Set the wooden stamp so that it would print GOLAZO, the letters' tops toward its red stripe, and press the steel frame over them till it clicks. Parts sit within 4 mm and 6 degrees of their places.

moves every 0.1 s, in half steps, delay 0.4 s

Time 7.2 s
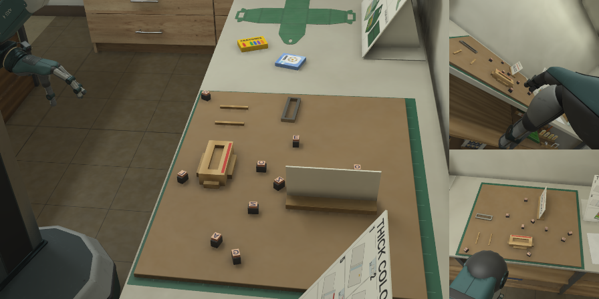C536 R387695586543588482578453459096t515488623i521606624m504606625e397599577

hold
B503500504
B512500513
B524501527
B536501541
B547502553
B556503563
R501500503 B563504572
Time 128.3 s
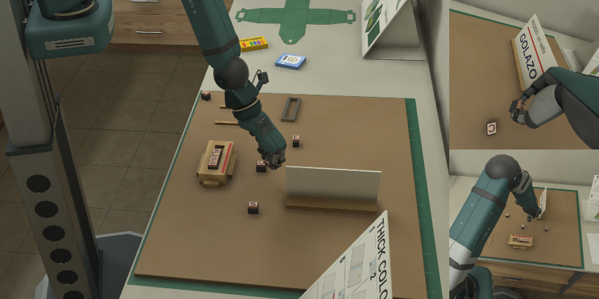C536 R510715535498596527560522423010t516529624i516563626m507543566e457581565

R472494514525560517500m500501499
R473494517523560518500
R473494519521560522500
R472494521519560523500
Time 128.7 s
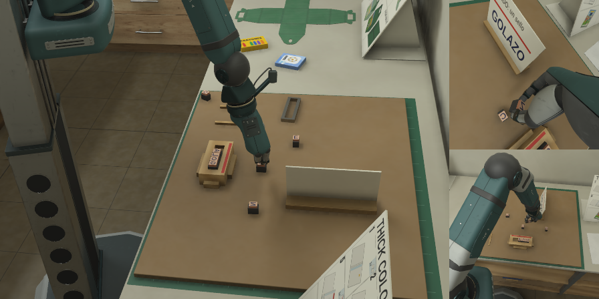C536 R504713540509586550516548414010t516529624i516563626m507544564e455579565

R472494521517560527500
R473494523514560528500
R475494524511560531500
R475494524508558532500
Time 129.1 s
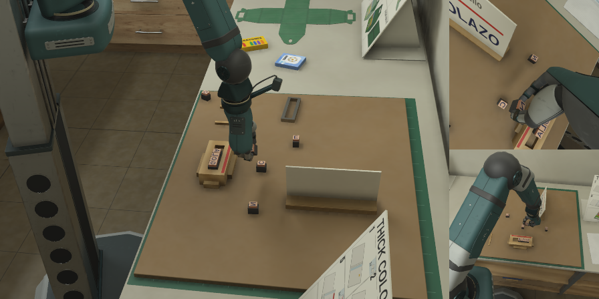C536 R499711544521580556473560425011t516529624i516563626m507545563e455577565

R475496524505558535500
R475496524502556538500
R476496525499556539500
R478496526495554542500
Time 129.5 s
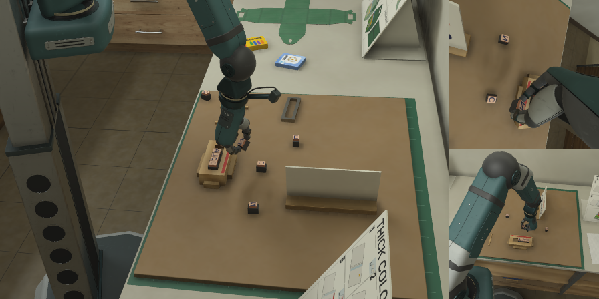C536 R494710548529580552434556450011t516529624i516563626m507545563e455577566

R478498526493552543500
R478500526489548545500
R480504526485546546500
R481506525483544545500
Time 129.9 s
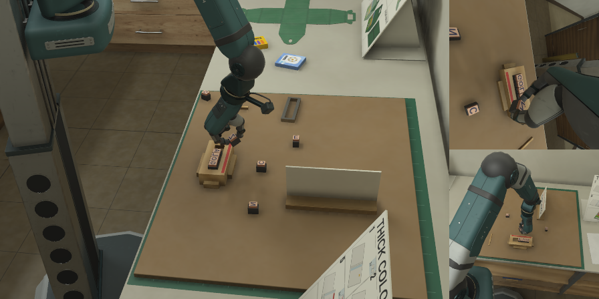C536 R489710552527586543410538479011t516529624i516563626m507545563e458579567

R483512521483536541500
R486516518485528535500
R491518511490518524500
R495516507494510515500
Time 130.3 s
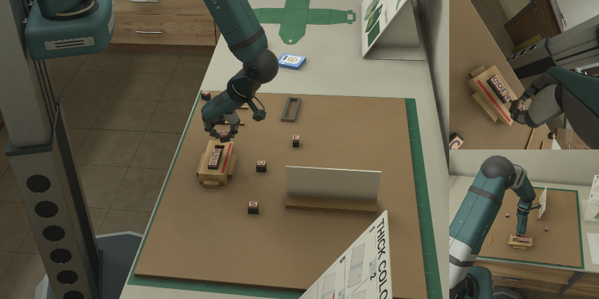C536 R484710557508596527401504516011t516529624i516563626m507545563e462585569

R497510503
hold
hold
hold
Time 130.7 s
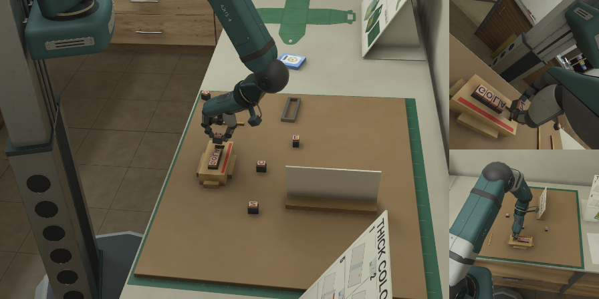C536 R481713560491598517407486533011t516529624i516563626m507545563e466593570

R501508498504498500500
R503514497508494501500
R503518497
R501516498503498499500
R498514499
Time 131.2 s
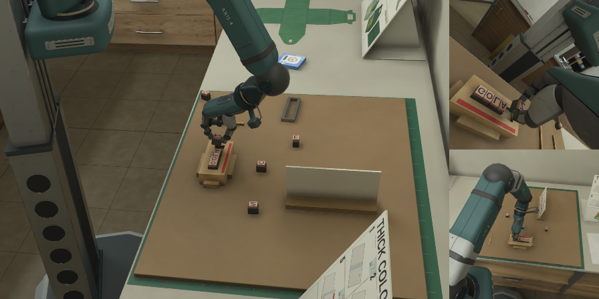C536 R480714561490598517407484534011t516529624i516563626m507545563e467595570

R500510500
R503508499
R504504500
R504502500
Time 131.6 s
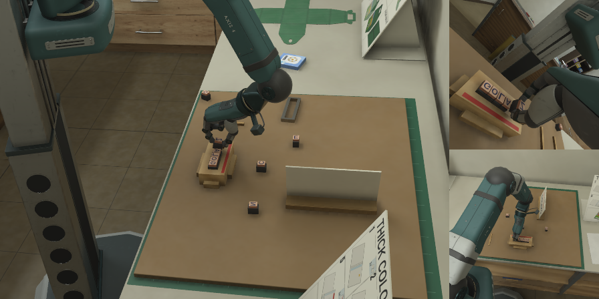C536 R481717560489597520407482531011t516529624i516563626m507545563e468599569

hold
R500502500498500495500
R498502499496500490500t499509498
R496504498495500487500
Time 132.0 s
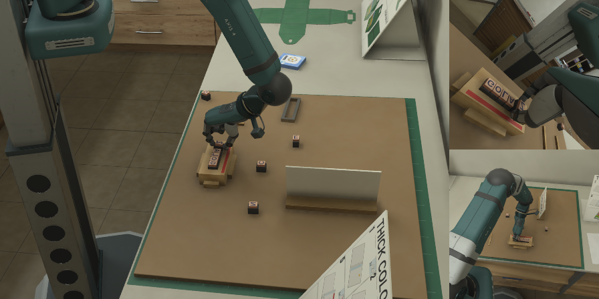C536 R481719560489597520406483531011t516529624i516563626m507545563e468601569

R494504498495500487500
R495504496495500487500
R495504496496500490500
R496502498
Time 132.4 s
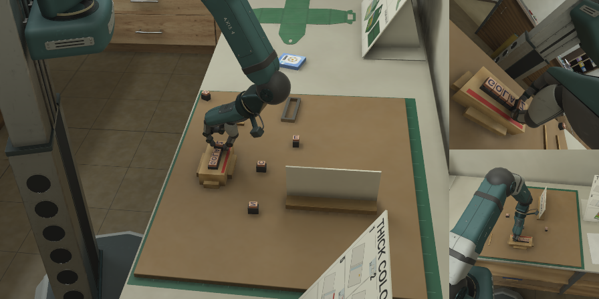C536 R481719560492598519406487531010t516529624i516564626m507545563e468599569

R499502502499500497500
hold
hold
hold
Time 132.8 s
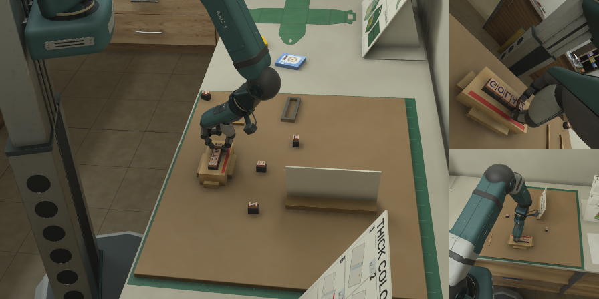C536 R480720559501599515405496531010t516529624i516564626m507545563e466594569

Rt500505499i501494499
Rt501500500i500499500
Rt500498500i500502500
Rt500496500i500504500
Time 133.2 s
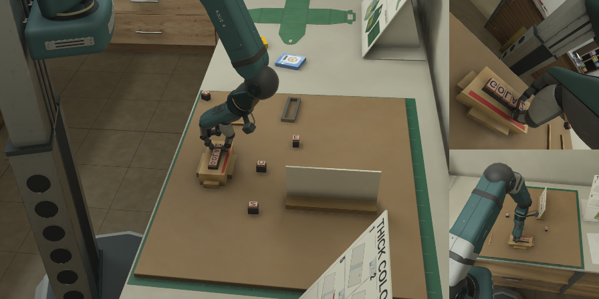C536 R480721559502599515405497531010t515529624i516564626m507545563e466594569

Rt499494500i500507500m500500502
Rm500498507
Rt500498500i500503499m500498507
Rm500499507
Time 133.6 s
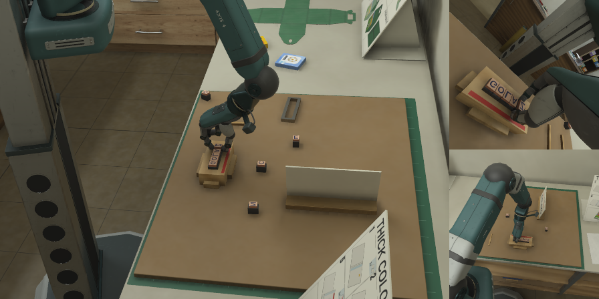C536 R480721559502599515405497531012t516528625i515565626m507545563e466594569

Rm500500505
hold
hold
Ri500499500
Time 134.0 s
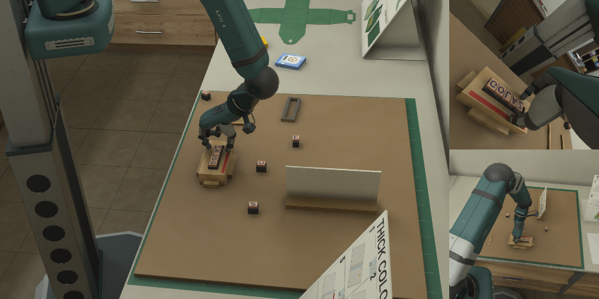C536 R480721559502599515405497531020t515523625i515571626m507543569e466594569

hold
Rm500500501
hold
R499494502t500498500i500502500
R499486502
R500474515500496500500
R502464536500490500500
R501468564502478494500
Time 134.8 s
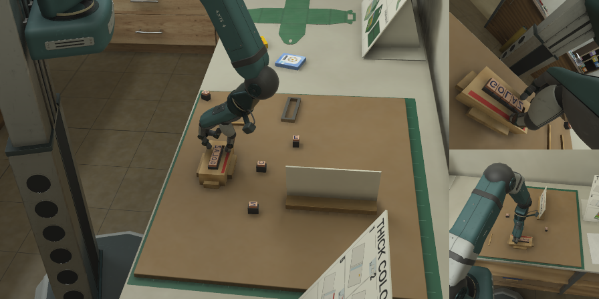C536 R480721559502599515405497531019t515523625i516571625m507543574e466594569

R499480584504464484500
R495490589507454473500
R491498579510450465500
R490502565509448463500
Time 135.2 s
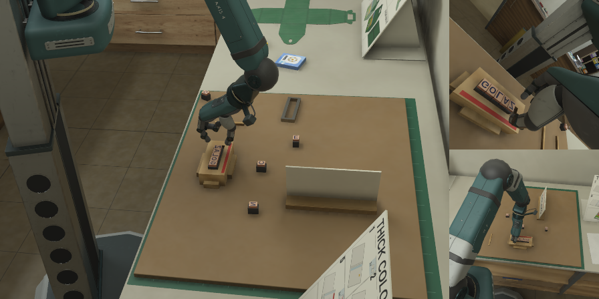C536 R480717561502599515405497530022t515521625i516572625m507543574e466589572

R490504559510446461500
R492504555507444462500
R491506553507444462500
R490506550505444463500
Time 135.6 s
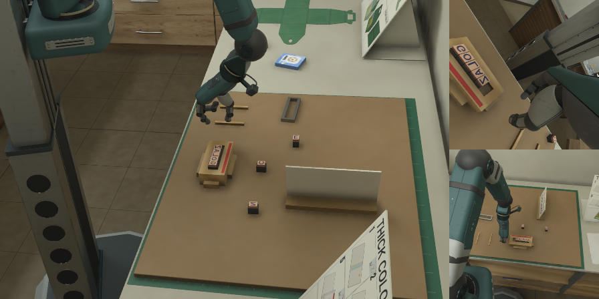C536 R480713580513597521401513499022t515521625i516573625m507543574e466578585

R491508548502444464500
R491508546500444463500
R491508546500442465500
R492508544498444464500
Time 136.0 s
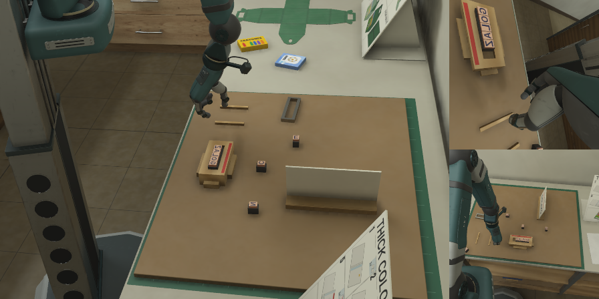C536 R479714593528590535416540464022t515521625i516573625m507543574e463570594

R492508544496444464500
R491508546493444465500
R491508546491444464500
R491508546489444465500
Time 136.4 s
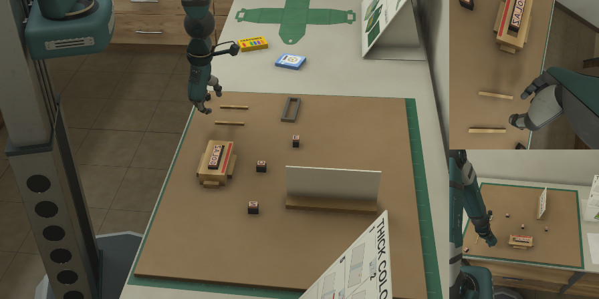C536 R477716604533581549450558436022t515521625i516573625m507543574e462568600

R489508545487444464500
R489508547487444464500
R489506547485446463500
R489506547484448461500
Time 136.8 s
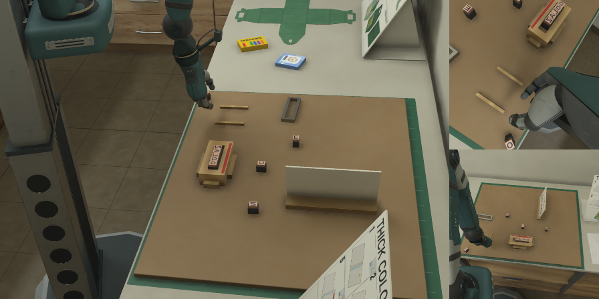C536 R476717613530576558495562422022t515521625i516573625m507543574e466572606

R488508545482448460500
R488508545481450462500
R488508545480452461500
R487508540481456462500
